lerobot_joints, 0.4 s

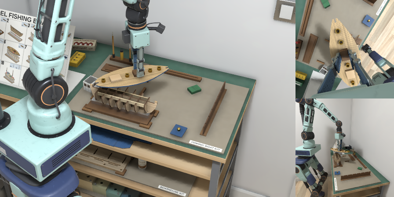R joints 18 12 15 121 -4 46 31, 421 -28 1009, 2 0 -100, -52 -85 -1, 27. Torso joints 379. Camera -630 -931 2017, 60 49 -64, 64 -77 0
{"j1.pos": 17.7, "j2.pos": 11.7, "j3.pos": 15.0, "j4.pos": 121.1, "j5.pos": -4.1, "j6.pos": 46.4, "j7.pos": 31.1, "grip.pos": 19, "t1.pos": 378.8}

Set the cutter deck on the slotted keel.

{"j1.pos": 14.0, "j2.pos": 11.1, "j3.pos": 12.6, "j4.pos": 126.4, "j5.pos": -4.0, "j6.pos": 42.2, "j7.pos": 50.4, "grip.pos": 0, "t1.pos": 378.8}
